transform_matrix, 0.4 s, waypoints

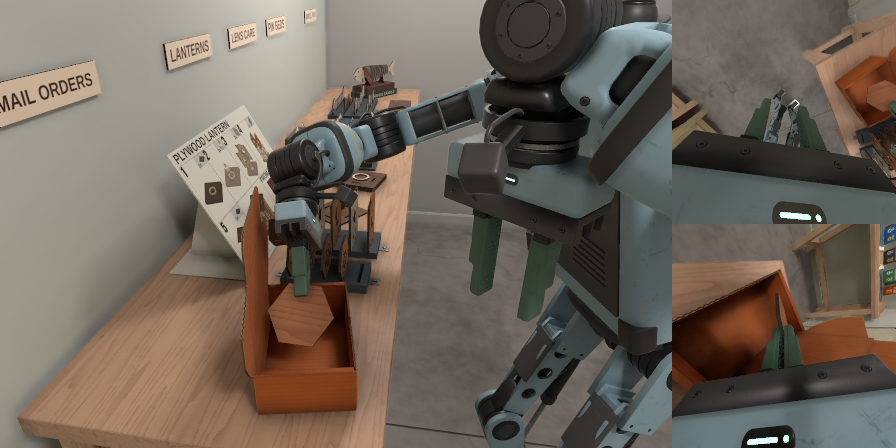R 536 76 141, 3 73 -68, 25 66 71, 4. L 380 362 317, 0 1 -100, 50 -87 -1, 36. Base. Camera 563 674 549, -12 -89 -45, -99 14 -1
right matrix: -0.967 0.253 0.031 0.536 0.195 0.655 0.730 0.076 0.164 0.712 -0.683 0.141; gripper: 0.004
left matrix: 0.866 0.500 -0.005 0.380 0.500 -0.866 0.011 0.362 0.001 -0.011 -1.000 0.317; gripper: 0.036
base: 0.000 0.000 0.000

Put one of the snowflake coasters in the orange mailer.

right matrix: -0.966 0.257 0.036 0.537 0.201 0.654 0.729 0.080 0.164 0.712 -0.683 0.122; gripper: 0.000
left matrix: 0.866 0.500 -0.005 0.379 0.500 -0.866 0.010 0.362 0.001 -0.011 -1.000 0.317
